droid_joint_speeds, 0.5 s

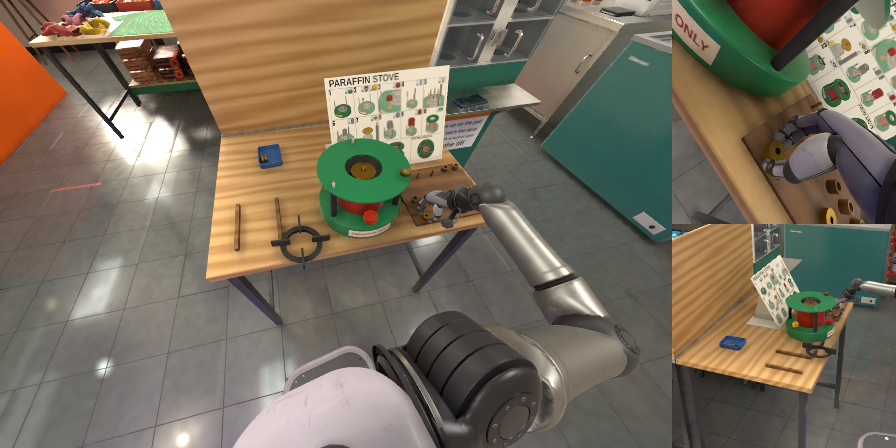R joints 140 119 44 107 -105 -59 -10, 396 -442 14, 0 0 -100, 100 8 0, 23, tips 13 21 105, 20 57 105, 5 56 105, -8 34 55. Torso joints 708. Base. Head -22 55. Camera 116 -30 562, 53 -21 -82, -38 -93 0

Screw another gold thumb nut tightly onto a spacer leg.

[0.00, 0.00, 0.00, 0.00, 0.00, 0.00, 0.00, 0.94, 0.002, 0.025, -0.009, -0.002, -0.010, -0.002, 0.000, -0.012, -0.005, 0.000, 0.000, -0.004, 0.000, 0.000, 0.000, 0.000, 0.00, 0.00]
